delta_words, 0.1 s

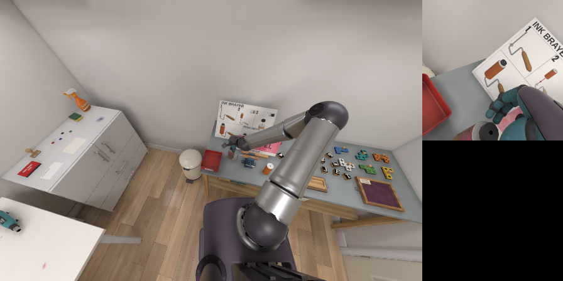R 140 801 519, -1 100 0, -15 0 99, 34, tips 15 22 124, 23 71 125, 7 71 125, -10 40 66, -21 39 59. Camera 961, 0 81 58, 100 0 0

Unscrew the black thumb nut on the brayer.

R right 2 down 1 near 2 cw 33 tipright 1 close 1t500501500i500500500m500500500r500500499l500500500
